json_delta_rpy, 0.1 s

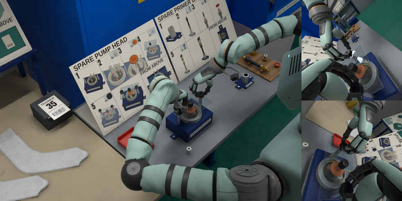R 477 -68 134, 0 -1 -100, 60 80 -1, 19, tips 12 23 104, 20 56 105, 4 55 105. L 477 53 135, 0 1 -100, -24 97 1, 19, tips 12 -24 104, 21 -54 105, 6 -57 105. Base. Camera -151 780 1160, 51 -48 -71, -70 -71 -3

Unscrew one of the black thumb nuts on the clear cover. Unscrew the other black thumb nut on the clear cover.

{"right": {"rotation": {"roll": 0.0, "pitch": -0.1, "yaw": 12.0}, "grip": 0.05}, "left": {"position": {"x": 0.1, "y": 0.0, "z": -0.9}, "rotation": {"roll": -0.1, "pitch": 0.1, "yaw": 11.9}, "grip": 0.04}}
